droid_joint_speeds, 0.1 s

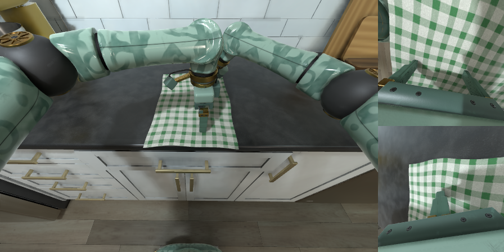R joints 99 18 -82 62 114 -71 -132, 695 -29 183, 29 49 -82, 29 -86 -41, 0. L joints 110 5 -93 80 131 -104 18, 516 -41 179, 0 -4 -100, 100 1 0, 110. Torso joints 228. Base. Head 0 50. Camera 192 0 507, 64 0 -77, 0 -100 0

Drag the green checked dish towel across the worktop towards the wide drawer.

[0.00, 0.16, -0.04, 0.37, -0.10, 0.05, 0.22, 1.00, 0.04, 0.05, -0.02, 0.27, -0.01, 0.06, 0.18, 0.00, 0.000, 0.000, 0.000, 0.00, 0.00, 0.00]
